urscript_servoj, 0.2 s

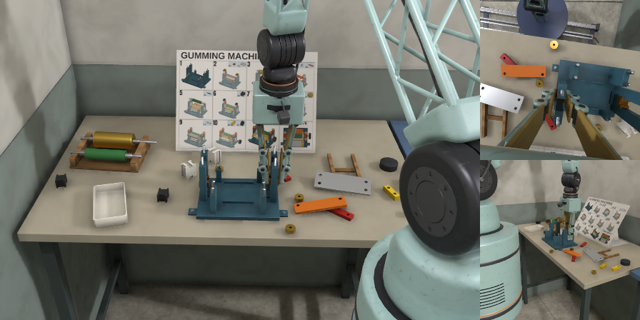R joints 68 44 128 0 8 -158, 247 -548 896, 0 0 -100, 100 0 0, 24. Torso joints 227. Base. Camera 319 509 1627, 1 -84 -55, -100 -2 1
servoj([1.1941, 0.7624, 2.2392, 0.0003, 0.1450, -2.7655])
rq_move(220)
set_torso([0.227])
set_base([0.000, 0.000, 0.0000])

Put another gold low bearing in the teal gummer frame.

servoj([1.1942, 0.7777, 2.2401, 0.0011, 0.1261, -2.7662])
rq_move(234)
set_base([0.000, 0.000, -0.0003])
